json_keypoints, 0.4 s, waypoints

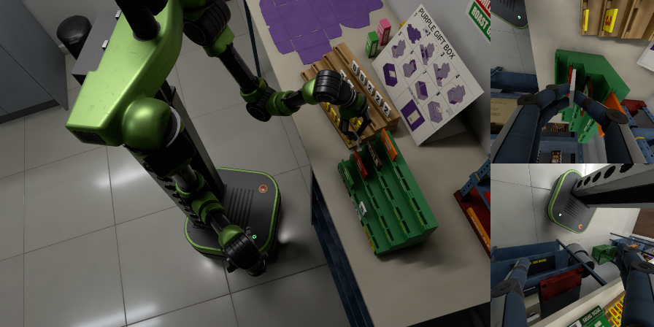R 279 -346 925, -17 46 -87, -52 71 48, 126, tips 0 -75 146, 12 74 147, -12 74 147. L 564 51 1070, 18 -26 -95, 87 48 4, 1, tips 0 9 145, 12 -10 146, -12 -9 147. Base. Camera 497 -622 2210, -22 41 -89, 97 19 -15
{"right": {"points": [299.3, -401.7, 1029.1, 316.5, -397.8, 889.7, 241.1, -294.1, 959.8], "thumb": [0.0, -74.9, 145.6], "index": [11.5, 73.7, 146.7], "middle": [-11.5, 73.7, 146.7]}, "left": {"points": [542.3, 82.0, 1184.1, 573.6, 55.6, 1070.8, 555.4, 45.5, 1070.0], "thumb": [0.0, 8.6, 144.7], "index": [11.5, -9.7, 146.2], "middle": [-11.5, -8.9, 146.7]}, "base": [0.0, 0.0, 0.000]}

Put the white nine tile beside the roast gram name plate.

{"right": {"points": [299.3, -401.9, 1029.0, 316.6, -398.2, 889.6, 241.2, -294.4, 959.7], "middle": [-11.5, 73.6, 146.7]}, "left": {"points": [568.9, -35.5, 1146.0, 595.6, -70.4, 1033.9, 577.4, -78.7, 1033.9], "thumb": [0.0, -3.9, 139.0], "index": [11.5, 0.1, 142.3], "middle": [-11.5, 1.8, 142.4]}, "base": [0.1, 0.0, 0.000]}
